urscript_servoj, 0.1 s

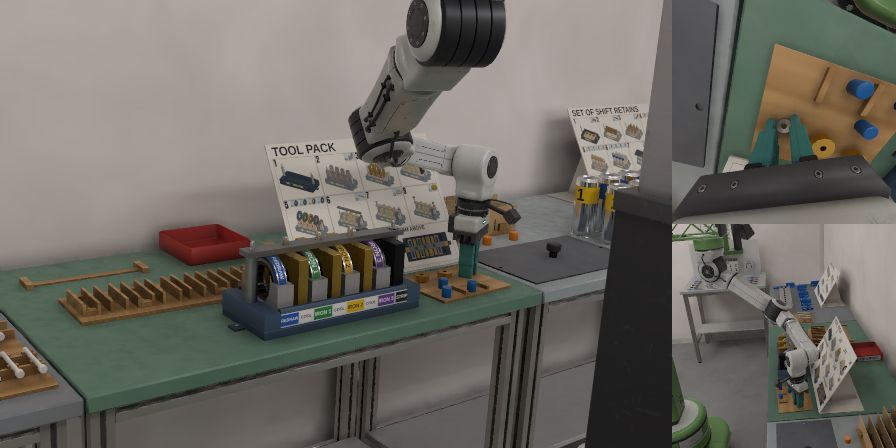R joints 15 57 83 55 -59 -76 -101, 692 -427 18, 0 0 -100, -50 87 0, 20. Torso joints 586. Base. Camera -594 866 584, 78 -57 -26, -58 -81 5
servoj([0.2633, 0.9943, 1.4524, 0.9545, -1.0277, -1.3337, -1.7698])
rq_move(202)
set_torso([0.586])
set_base([0.000, 0.000, 0.0000])

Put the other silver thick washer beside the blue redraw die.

servoj([0.2464, 1.0093, 1.4489, 0.9996, -1.0308, -1.3674, -1.7879])
rq_move(254)
set_base([0.000, 0.000, 0.0001])
